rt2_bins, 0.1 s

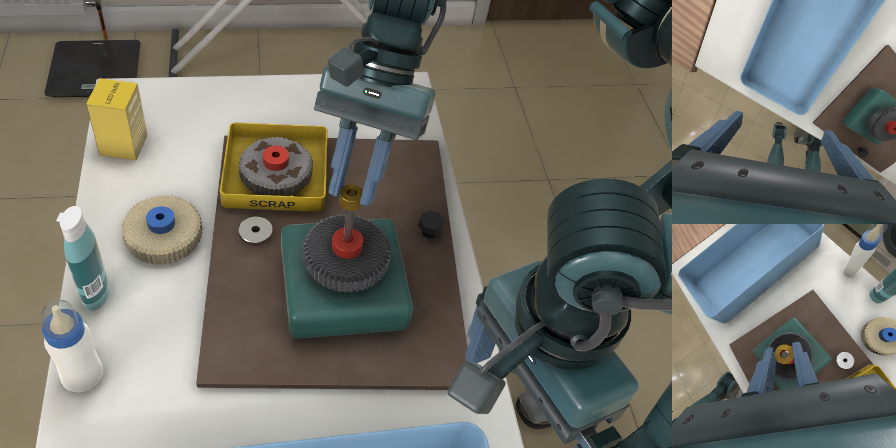R 535 -112 195, 38 36 -85, 70 -71 1, 24. L 543 198 253, 0 0 -100, 0 -100 0, 110. Base. Camera 813 379 804, -30 -57 -76, -91 42 5

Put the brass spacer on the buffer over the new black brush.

0 128 128 118 128 128 128 208 128 128 128 128 128 128 0 128 128 128
